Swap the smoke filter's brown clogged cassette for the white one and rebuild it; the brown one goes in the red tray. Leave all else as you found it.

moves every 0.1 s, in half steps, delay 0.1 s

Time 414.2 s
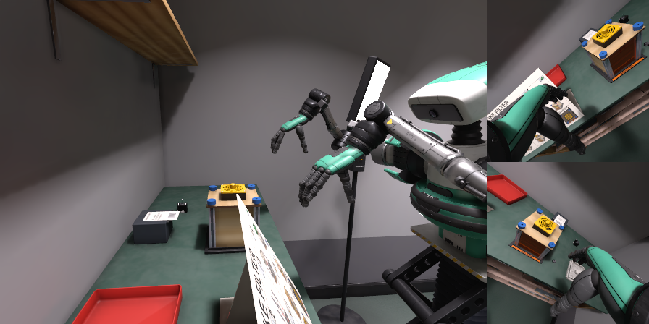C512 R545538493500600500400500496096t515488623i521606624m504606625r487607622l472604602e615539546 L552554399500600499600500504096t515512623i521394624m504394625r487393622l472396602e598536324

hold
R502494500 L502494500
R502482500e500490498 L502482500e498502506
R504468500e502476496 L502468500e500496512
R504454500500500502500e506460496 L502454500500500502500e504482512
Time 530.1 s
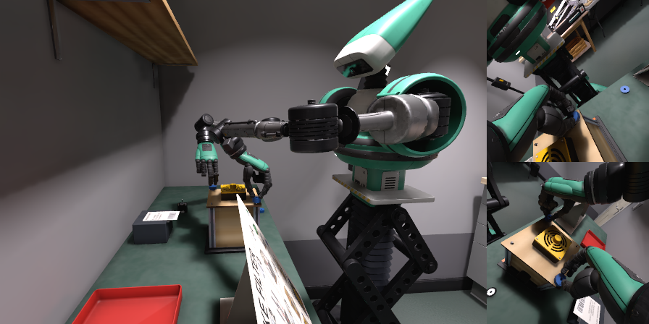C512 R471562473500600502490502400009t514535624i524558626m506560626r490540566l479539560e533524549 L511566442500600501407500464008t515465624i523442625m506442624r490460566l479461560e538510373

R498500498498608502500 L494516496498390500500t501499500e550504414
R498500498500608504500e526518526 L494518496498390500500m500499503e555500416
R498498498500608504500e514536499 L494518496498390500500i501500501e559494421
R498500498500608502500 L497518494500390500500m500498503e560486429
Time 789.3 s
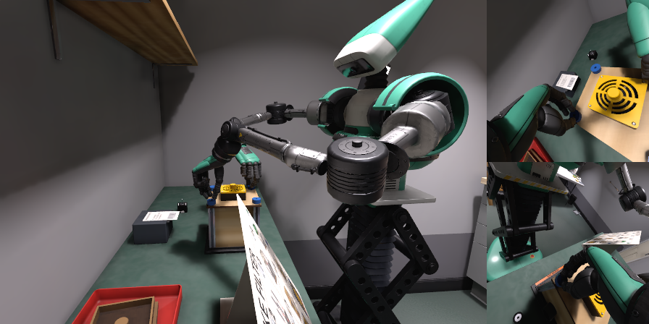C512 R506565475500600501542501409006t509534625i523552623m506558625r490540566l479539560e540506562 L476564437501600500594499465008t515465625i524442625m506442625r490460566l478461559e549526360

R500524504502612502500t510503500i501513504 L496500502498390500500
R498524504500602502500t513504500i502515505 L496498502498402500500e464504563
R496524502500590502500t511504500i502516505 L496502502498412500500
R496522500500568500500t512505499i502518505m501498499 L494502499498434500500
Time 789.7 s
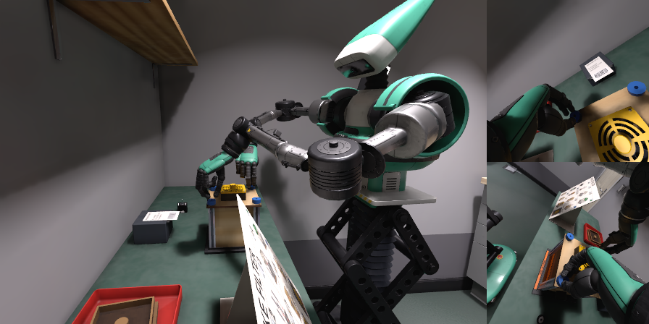C512 R507565475500600500472500404007t511534625i522551623m506560626r490540566l479539560e550503571 L476564438499600501594500535008t515465625i524442625m506442625r490460566l478461559e542528372

R496522500500536498500i502519505 L494504499498466498500
Rt512505499i503520505m500497499 L496502498498490498500
Rt512506499i503521505
R500522500500502500500i503522506
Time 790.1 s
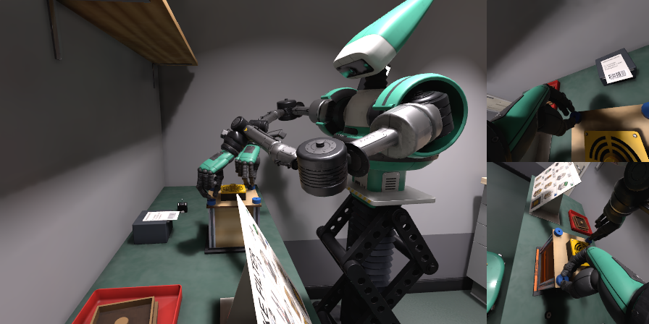C512 R506565476500600500458500409008t514534625i522552623m507560626r490540566l479539560e551502572 L476564438500600500587500549008t515465625i524442625m506442625r490460566l478461559e540529376

Ri504524505m500496498
Rt510507498i504524505m500496499
Ri504525505
Rt505506498i504526505m499495498
Rt504507498i505527505m499494498 L494504497
Rt502506498i505528505
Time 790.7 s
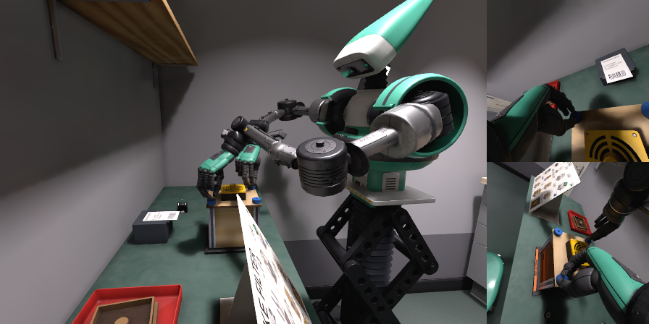C512 R506565476499600499458499409008t520535625i523554624m507561626r490540566l479539560e552502573 L476564438500600500587500548008t515465625i524442625m506442625r490460566l478461559e540529376

Rt501507498i505529505m500493498
Ri506530505
Rt500507498i506531505
R498522496t499507498i506532504m499492497 L496504498
R500508496t498507498 L496518498
R500496496502496498500t497507497i506533504m499491496 L494530497500506500500
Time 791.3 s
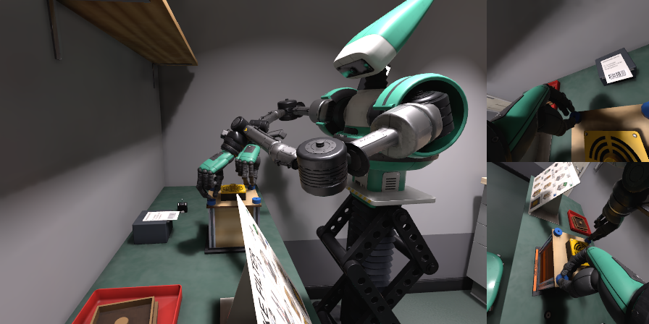C512 R506565476499600499458499409008t520535625i523555624m506561626r490540566l479539560e552502573 L476565438500600500588500548008t515465625i524442625m506442625r490460566l478461559e540529376

R498494496502466498500t496507498i502507501 L494524497500534500500
R498494498500434498500t496508497i497481498m500491496 L500518498500564498500e525492444
R498498500498414498500t498499501i496477498m500500501e466518473 L500518496500586498500t501498499m500497502
R496498500498400498500t499495501i497484497m501505502 L498518496500602498500m501496502
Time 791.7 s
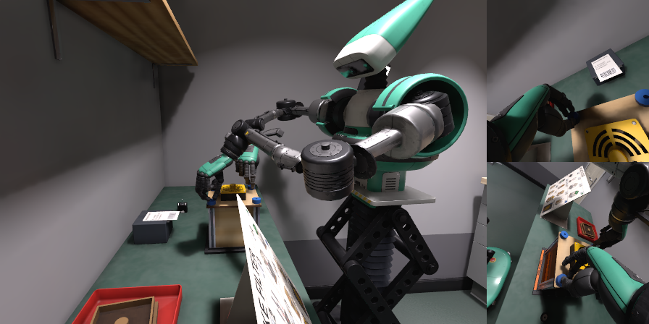C512 R507564476500600501487501401004t516541622i526570628m506552622r490540566l479539560e548504569 L476566438500600500598500520008t516466624i524441625m506444624r490460566l478461559e544527368

R496502498498392498500t500495501m500506502 L498518496500610500500t499498500m501496503
R494500497498392498500t500497501i499497499m500504501 L500516496500608500500m501494503
R496500500498396498500 L498516496500604500500e512484475
R496498502500398498500 L496518496502600500500t495498500m500493504e501486492
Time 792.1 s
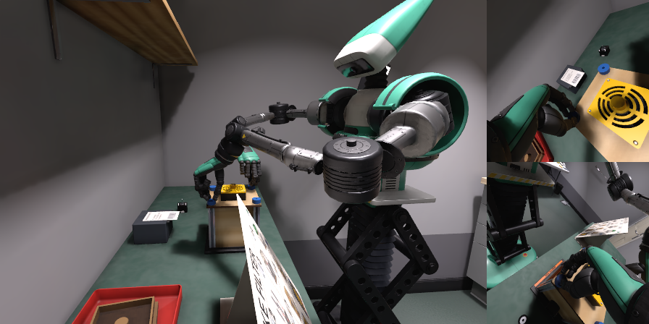C512 R507564475500600500558500419008t515536624i524559625m506558625r490540566l479539560e536508558 L476566438500600499585499447007t519465624i524441625m506445624r490460566l478461559e549525359

R494500501500400498500 L496518496502600500500t493498500i500501500m500493504
R492500499500398498500e453486419 L497518494500604500500t491498499m500492504
R494502499502394500500e459482420 L496518496500608498500t492499499i500502500
R494500499502390500500e467478423 L500518498500612498500m501491504
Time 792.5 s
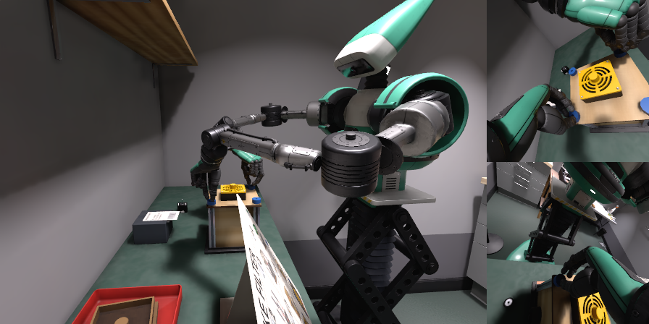C512 R507564475501600499598499479008t515535624i524559625m506558625r490540566l479539560e527507542 L475566438499600500528500404006t514463624i524440626m506444625r490460566l478461559e544524366

R496500500502386500500e473462423 L504520498498616498500t500501500
R498506502502414500500e483462444 L506510497498590500500t503502500i500504499
R498522502502458502500 L506494497498544498500m501491504
R500526502502518502500 L505488494498484498500i500504499
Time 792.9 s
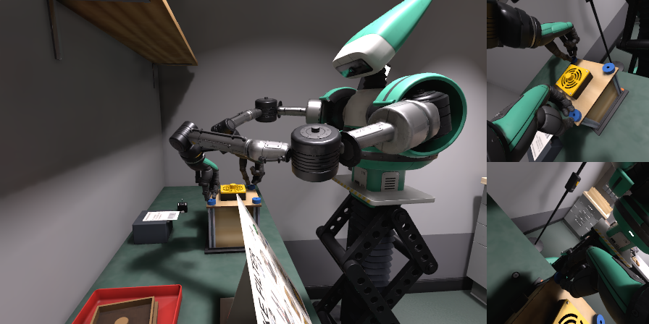C512 R506565475501600500590499544008t515535624i524558625m506558625r490540566l479539560e523501531 L475566438499600501462501408008t513464624i524440626m506442625r490460566l478461559e536521381

R498522500502572502500e509512533 L500490496498430500500
R498522498502604502500e519516558 L498498498498398500500i500499500m499504498
R498522496502612502500e527522573 L498500500500388500500m499507497
R498522498502610502500i500505502m500501502e536522582 L498500500502392500500
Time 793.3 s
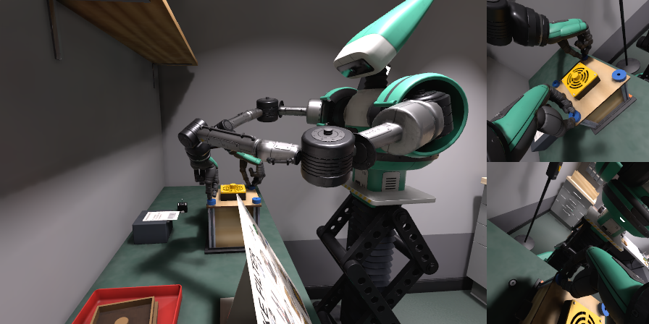C512 R507565475500600501600500495005t513536624i523554624m506557624r490540566l479539560e527503541 L476565437500600498512498401010t514465624i524443625m507437627r490460566l478461559e544523365

R498522500502608502500t503499500e542512582 L498500500502396500500
R498522502502606502500t506500500i501507503m500501502e549506581 L498500502502398500500e522520480
R496522502502608502500t508501500i501508503e557502580 L498502502502396500500e514542503
R496522504502612502500t511502501i502510504e563496578 L496500502500392500500
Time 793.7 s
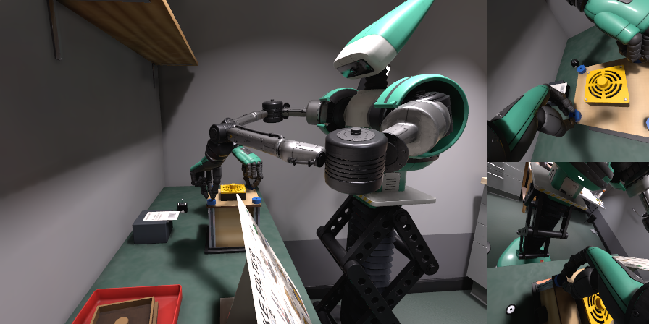C512 R507565475501600501570500428007t510534624i523553623m506559626r490540566l479539560e536504557 L476565437501600500577499436008t514465624i524442625m506441626r490460566l478461559e549526359

R498522502502614502500t509503500i502512504m500499499e564494570 L496502502500390500500
R498524502502610502500t510503500i502513504e557488556 L496502502498392500500
R498524502500600502500t509504499i502514504e548484543 L496502500498402500500
R496524502500590500500i502516505e533486529 L494500499498412500500
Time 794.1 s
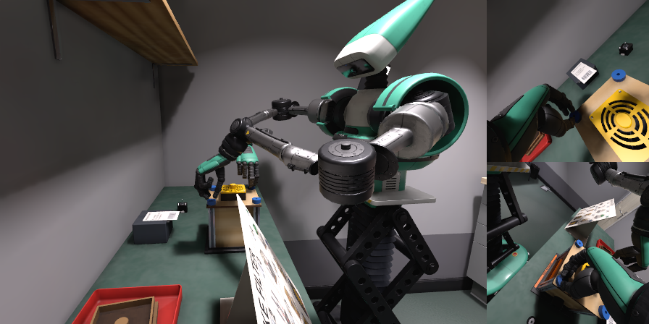C512 R507565475500600501500501400008t514533625i523552623m506560626r490540566l479539560e548500569 L476564438500600501600500507008t514465624i524442625m506441626r490460566l478461559e544528368

R496520502500576500500t508505499i502518505 L494506499498426500500
R496506500500548500500i502519505m500497499 L494518499498454498500
R496494500500512500500i503520505 L496530500498490498500
R498494500500468498500t504505499i503519504 L498524498498534498500
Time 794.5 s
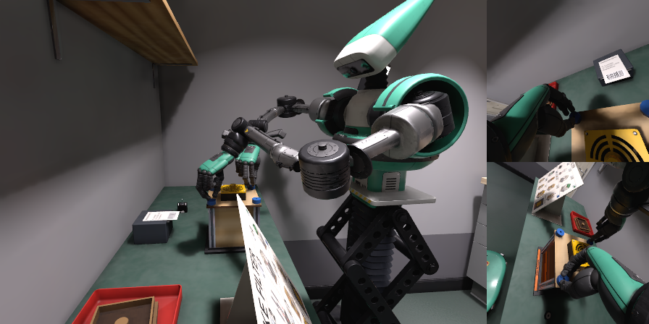C512 R507565476501600500458500409010t520535625i523558626m507561626r490540566l479539560e551498572 L476566438499600501588500548008t514465624i524442625m506442625r490460566l478461559e541530376

R498496498500436500500t498501500i500499500m499495499e483518488 L500520496498566498500t502500501e515506473
R498498498498416500500t495498501i499489498m500499500 L500520496498584498500e534506441
R496498498498402498500t494497500i499488497m500501500e455530464 L500520496498598500500e538498435
R494498497498394498500t496498500i499493498 L499520494498606500500m501497501e536492441
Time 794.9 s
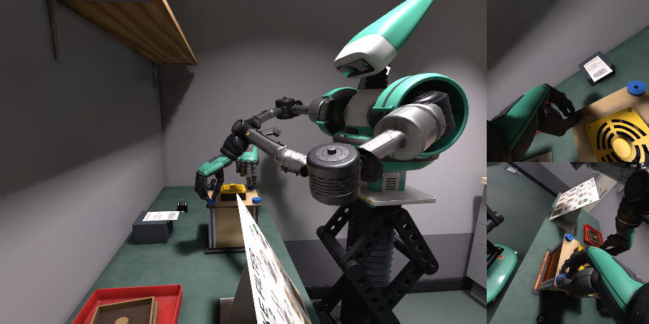C512 R507564476500600501504500400008t518537624i524563627m506557625r490540566l479539560e545503567 L476566438500600501600500503004t518461623i524442625m506444625r490460566l478461559e547530365

R496500498498394498500 L499520494500608498500t496505502
R496500500498394498500 L499520492500606498500t494507502
R496500500500394498500e443506424 L499518492500606500500t492510503m500495502
R494500499500394498500 L499518492500606500500t491513503
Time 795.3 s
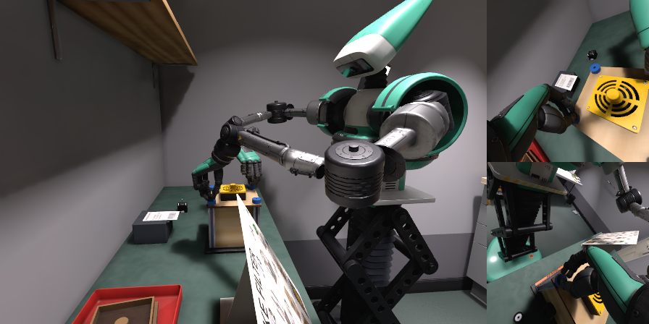C512 R507564476500600499572499431008t515535624i524559625m506558625r490540566l479539560e533506554 L476566438500600500574500433000t520456622i524442625m506444624r490460566l478461559e549527360

R494498499502392500500e452490415 L499518494500610500500t490515503m500494503
R494498499502388500500e460484416 L499518494500614500500t490516503
R494498499502386500500e466482416 L499518494500616500500t491516503m500495503
R494500499502388500500e475470425 L499518494500614500500t491517503m501494503
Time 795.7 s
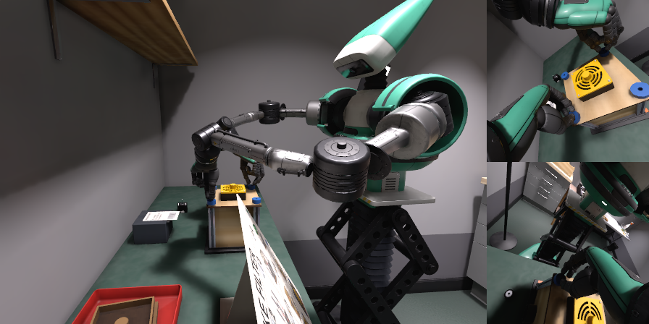C512 R507564475500600499600500502008t515535624i524558625m506558625r490540566l479539560e525504537 L476566438500600500505500400002t516459623i524442625m506443624r490460566l478461559e541526372

R496512500502422500500e485466446 L500506496500580498500t492517503
R496526502e493480471 L498492496t493517503
R496524502504530502500e501500506 L498490498500474498500t498507501
R496522502502580502500e510512539 L498492500500422500500t505493499m500499501
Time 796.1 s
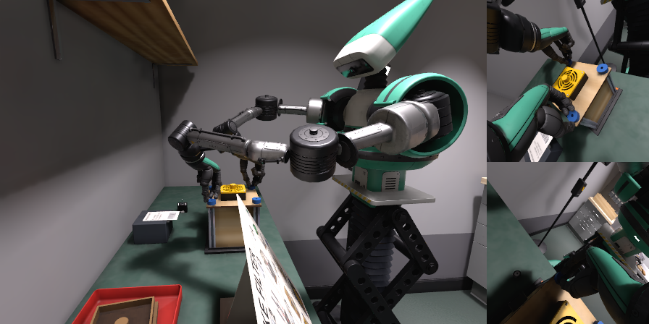C512 R507565475501600500590499544008t515535624i523558625m506558625r490540566l479539560e523499531 L476565437500600499463500407021t509476626i524441625m507438627r490460566l478461559e537523379

R496522500502608504500e520520564 L498496498500392500500t506490499m499503499
R498522498502616504500m500500501 L496498500502386500500t505492499m499504498
R498522498500614504500 L498500500502388500500
R498522500500610502500i500505502m500501502 L498502502502394500500t501498499e534520461
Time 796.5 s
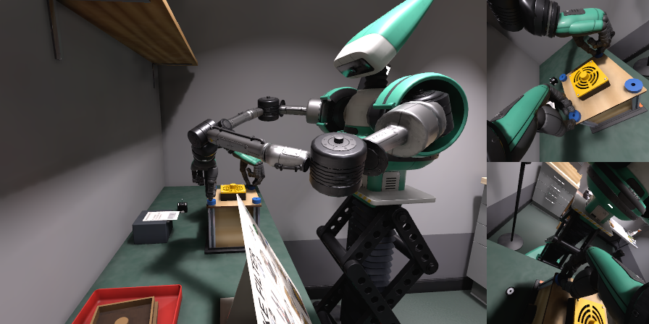C512 R507565475500600501596500471007t512534624i523554624m507558624r490540566l479539560e529502546 L476565437501600499536499407010t514466625i524442625m506440626r490460566l478461559e547525362

R496512502500584500500t505502500i501506503 L498498502502422502500e521532486
R494496501502542500500t508503500i501508503 L496500502502462502500
R496490500t508503500i501509503
Rm500499499 L496500498500498500500
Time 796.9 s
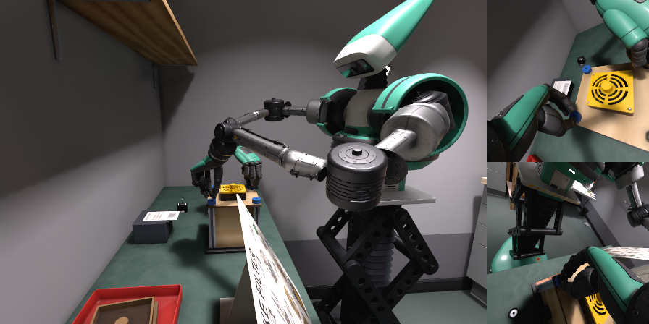C512 R506564475501600500573500431009t516535624i524559626m506559626r490540566l479539560e534502554 L476565438500600500574500432009t515465624i524442625m506441625r490460566l478461559e550530360

Rt499500500i500499499
Ri500497499
Ri500497499
hold
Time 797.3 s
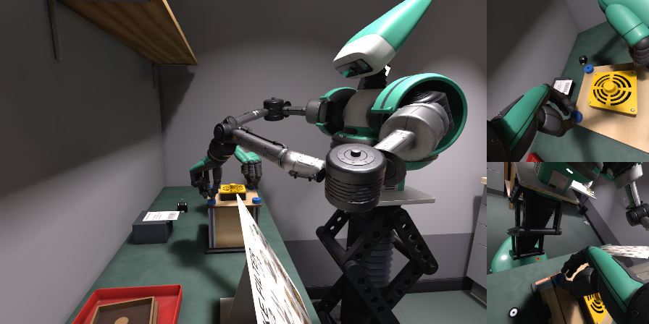C512 R506564475500600501572500431008t516536624i524559626m506558625r490540566l479539560e534502555 L476564437500600500574500433009t515465624i524442625m506441625r490460566l478461559e550529360

hold
R502498502 L504500500
hold
hold
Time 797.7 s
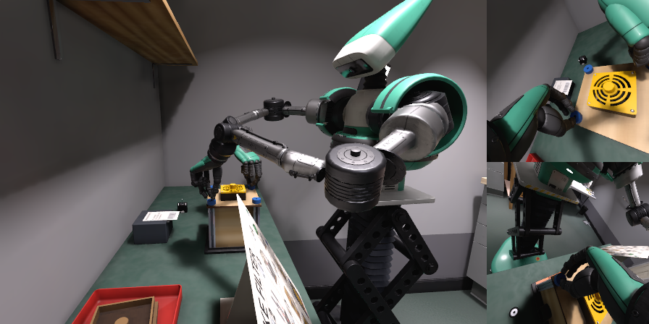C512 R506564476501600501572500431008t516536624i524559625m506558625r490540566l479539560e534502555 L476565438500600500574500433009t515465624i524442625m506441625r490460566l478461559e550529360

L502500502
hold
R500498498t499497500i500502500m500503500 Lt500503500i500497500m500497500
R500486498500502500500t499492500i500507500m500508500 L500492500t500509500i500491500m500492500
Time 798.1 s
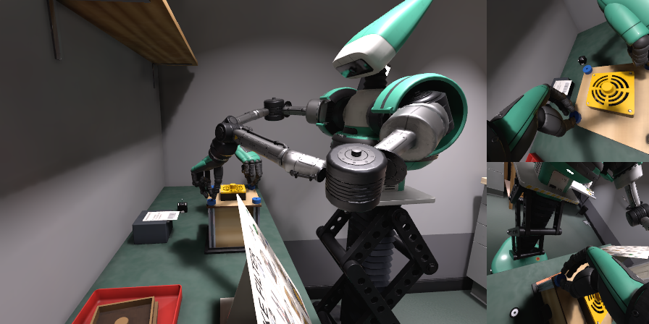C512 R507564476500600501572500431008t516536624i524559625m506558625r490540566l479539560e534502555 L476565438500600500574500433009t515465624i524442625m506441625r490460566l478461559e550529360

R500472500500504500500t499487500i500513500m500513500e505484507 L500480500t500514500i500486500m500487500
R500460502500516500500t500484500i500516500m500516500e513480515 L502464500500498500500t500517500i500483500m500484500
R502456502500528500500t500486500i500514500m500514500e518482522 L506452497500494500500t500513500i500487500m500487500
R502452502500536500500m500508500e525478529 L517440490500490500500e500484496
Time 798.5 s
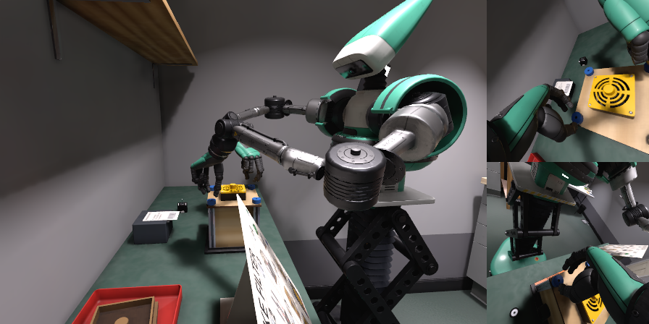C512 R507557476501600501566500425038t515521624i524574626m506574625r490540566l479539560e537498558 L476560438500600500575500433041t515481624i524425625m506425625r490460566l478461559e549527360

R501456508500538500500 L532442481500488500500e512476477
R502466518500540500500 L551460471500486498500
R503476528500540500500 L562474462500486500500
R504488539500540500500 L568492460500488498500
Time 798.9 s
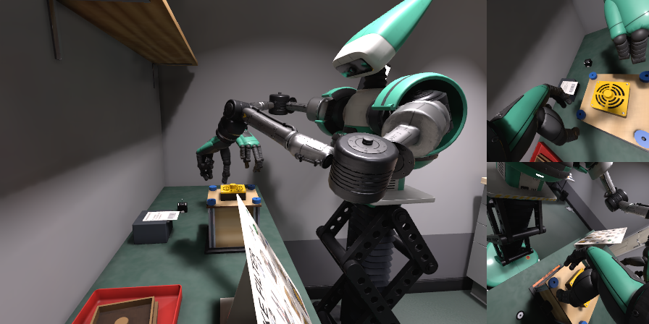C512 R507549478501600500543500410049t515515624i524579625m506579625r490540566l479539560e544496565 L484549433500600500581500441050t515486624i524421625m506420625r490460566l478461559e554524353

R504496547500538502500 L568498458500490498500
R505500551502538502500 L568500458498488498500
R505500553502538500500 L570500459498488498500
R505500553500540500500 L570500459500490500500
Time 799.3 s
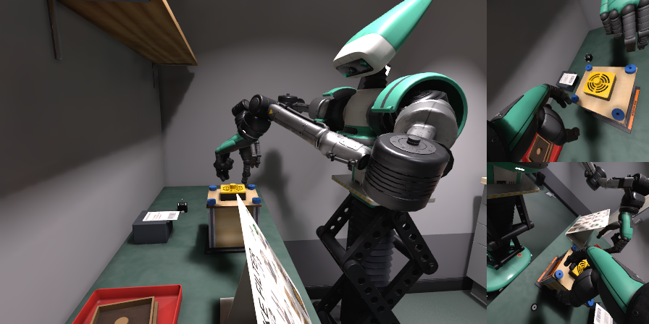C512 R508548488500600500516500401050t515515624i524579625m506579625r490540566l479539560e557498575 L498549424500600500585500448051t515486624i524421625m506420625r490460566l478461559e566522343

R505500553500540500500 L570502459500490498500
R505498551500538500500 L566500460500490498500
R505498549502538500500 L560500464500490498500
R504500541502532500500 L547500472500492498500
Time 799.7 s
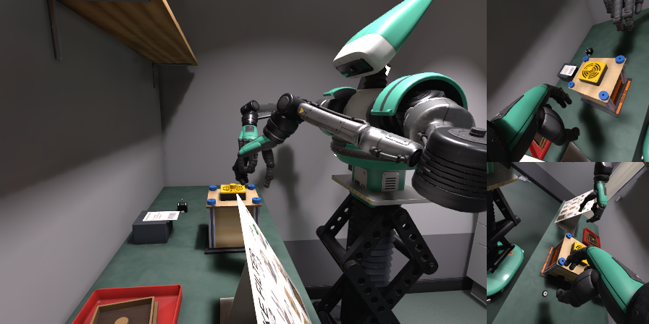C512 R509548499500600499488499401050t515515624i524579625m506579625r490540566l479539560e570501582 L512549416499600500589501455051t515486624i524421625m506420625r490460566l478461559e581518334

R503500530500522500500 L534500481500494498500
R500500518500512500500 L517500490
hold
L498502498
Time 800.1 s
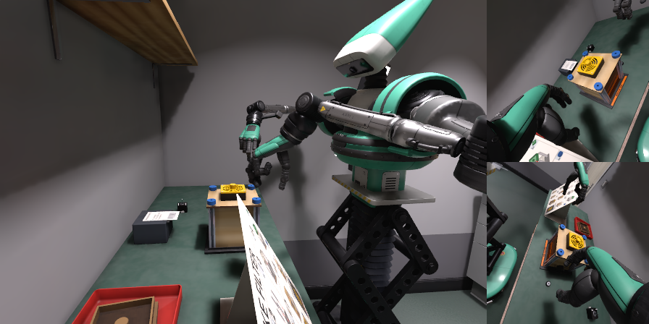C512 R509548505500600499473499404050t515515624i524579625m506579625r490540566l479539560e576503584 L519549413500600500591500458051t515486624i524421625m506420625r490460566l478461559e587515332

hold
hold
hold
hold
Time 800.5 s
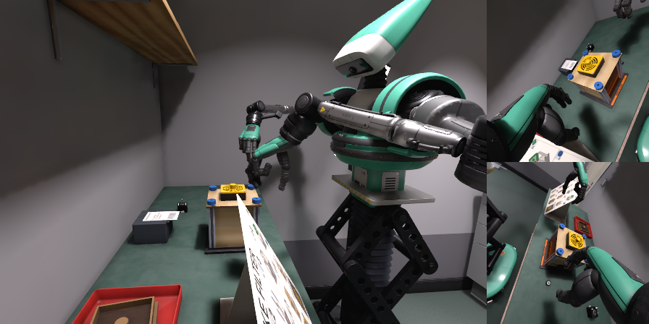C512 R509548505500600500473500404050t515515624i524579625m506579625r490540566l479539560e576503583 L518549413500600500591500458051t515486624i524421625m506420625r490460566l478461559e587515332

hold
L500498500
hold
hold
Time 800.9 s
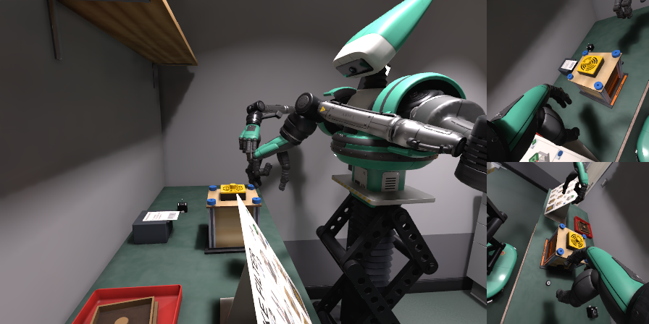C512 R509548505500600500474500404050t515515624i524579625m506579625r490540566l479539560e576503583 L519549413500600500591500458051t515486624i524421625m506420625r490460566l478461559e587515332

hold
hold
hold
hold
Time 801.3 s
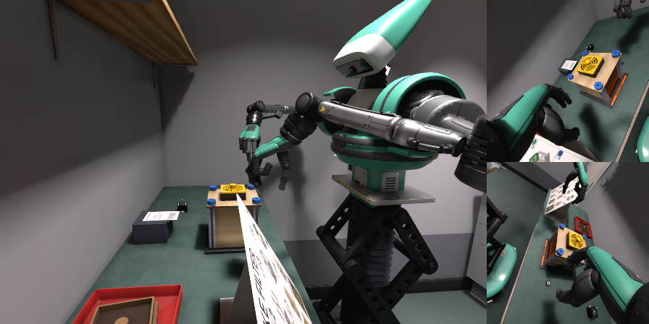C512 R509548505500600500474500404050t515515624i524579625m506579625r490540566l479539560e576503583 L519549413500600500591500458051t515486624i524421625m506420625r490460566l478461559e587515332

hold
hold
hold
L500498500
done
